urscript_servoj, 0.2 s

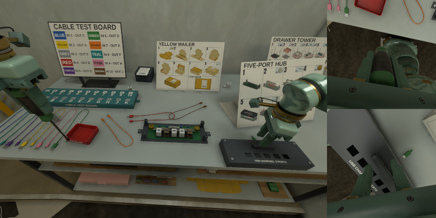R joints 101 69 -95 112 -124 104 -61, 449 -348 87, 0 0 -100, 95 -33 0, 34. L joints 146 68 -111 120 161 -127 95, 382 322 272, 0 0 -100, -2 -100 0, 29. Torso joints 285. Base. Camera 170 4 476, 74 4 -68, 5 -100 0
servoj([1.7587, 1.2033, -1.6556, 1.9533, -2.1645, 1.8230, -1.0607]) # right
rq_move(175) # right
servoj([2.5565, 1.1895, -1.9416, 2.0857, 2.8033, -2.2163, 1.6538]) # left
rq_move(189) # left
set_torso([0.285])
set_base([0.000, 0.000, 0.0000])

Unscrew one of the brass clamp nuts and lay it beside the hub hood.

servoj([1.7168, 1.1180, -1.5853, 1.9399, -2.1916, 1.8739, -0.5595]) # right
rq_move(182) # right
servoj([2.5580, 1.1897, -1.9416, 2.0862, 2.8052, -2.2172, 1.6549]) # left
rq_move(211) # left
set_base([0.000, 0.000, -0.0003])
